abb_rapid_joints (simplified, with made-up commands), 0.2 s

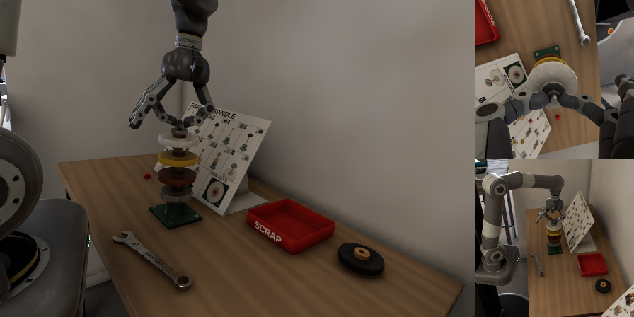R joints -39 7 8 106 -22 84 -155, 354 339 248, -7 0 -100, -100 4 7, 14, tips 0 -21 157, 30 102 173, 0 16 159, -30 102 173. Torso joints 630. Camera 199 -324 374, 42 86 -28, 91 -41 11
MoveAbsJ [-39.4,6.5,8.3,105.7,-21.7,83.6,-155.3], v10, fine, tool0;
g_MoveTo 14.1;
Set_thumb [0.0,-21.2,157.4];
Set_index [30.3,102.5,172.6];
Set_middle [0.0,16.2,159.2];
Set_ring [-30.3,102.2,172.6];
Set_torso [630.0];

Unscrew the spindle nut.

MoveAbsJ [-39.9,5.7,7.3,106.7,-20.0,81.9,-136.0], v20, fine, tool0;
g_MoveTo 21.5;
Set_thumb [0.0,-25.2,157.5];
Set_index [30.3,102.4,172.7];
Set_middle [0.0,20.3,159.2];
Set_ring [-30.3,102.7,172.2];
